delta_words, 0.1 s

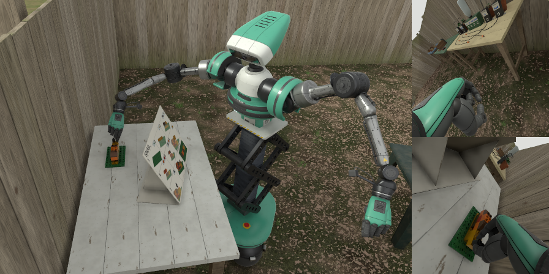R -421 927 1342, -25 97 -5, 19 -1 -98, 4, tips 16 33 124, 16 58 125, 7 45 63, -10 43 56, -22 42 51. L 591 827 696, 1 100 1, 40 -1 92, 0, tips 17 -37 106, 18 -57 108, 6 -43 74, -10 -40 66, -21 -39 59. Base. Camera 1001, 3 55 83, 100 -5 0

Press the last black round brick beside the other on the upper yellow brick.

R right 1 up 3 tipaway 0 close 3t502517495i502484494m500500500r500499500l501499501 L right 0 open 1t500499500i500500500m500500500l500500500 B500500500
